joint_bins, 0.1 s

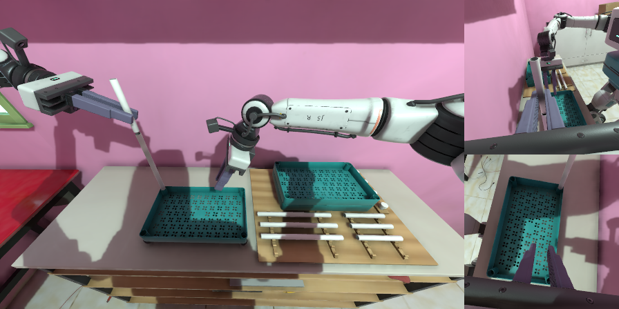R joints 99 20 -99 89 -74 64 -23, 477 40 139, 2 37 -93, 100 -1 1, 24. L joints 91 58 -73 63 148 -93 107, 517 257 347, -1 -91 -42, -100 1 1, 13. Torso joints 300. Base. Head 0 40. Camera 155 0 519, 77 0 -64, 0 -100 0

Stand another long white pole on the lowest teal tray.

132 128 123 131 126 138 131 49 128 128 128 128 128 128 128 0 128 128 128 128 128 128
